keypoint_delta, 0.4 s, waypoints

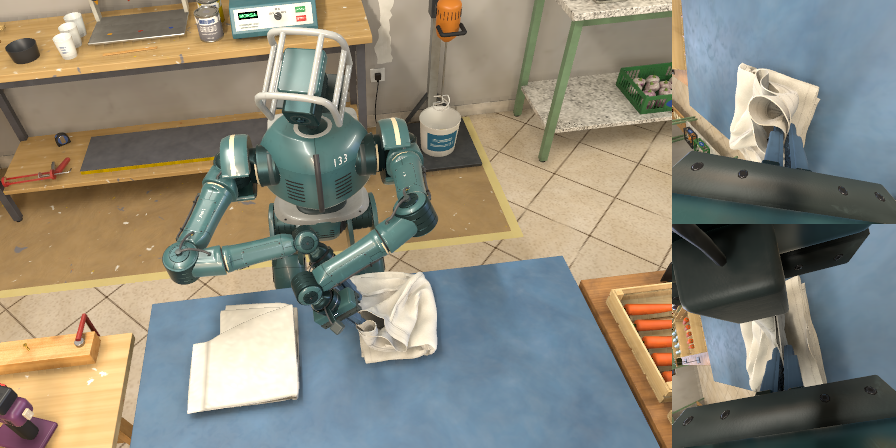R -23 1187 889, 56 77 -30, -82 56 -9, 3. L -13 1191 808, 56 82 7, -82 57 -9, 4. Base. Camera 1289, -4 72 70, 100 6 0

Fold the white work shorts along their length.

R474534497508493501516490502 L474534498517490500508493499 B500500500
